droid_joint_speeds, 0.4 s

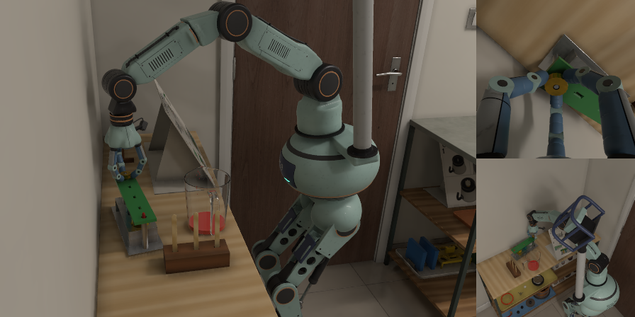R joints -16 45 68 -3 59 -93, 587 167 111, 0 0 -100, -34 94 0, 24, tips 0 -19 145, 18 9 145, -17 11 146. Torso joints 269. Base. Camera 576 1390 697, -22 -89 -41, -97 23 3

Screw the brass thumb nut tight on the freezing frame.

[0.00, 0.00, 0.00, 0.00, -0.02, 2.05, 0.94, 0.000, 0.000, 0.000, 0.002, 0.004, 0.002, -0.003, 0.002, 0.002, 0.000, 0.000, 0.000, 0.000]
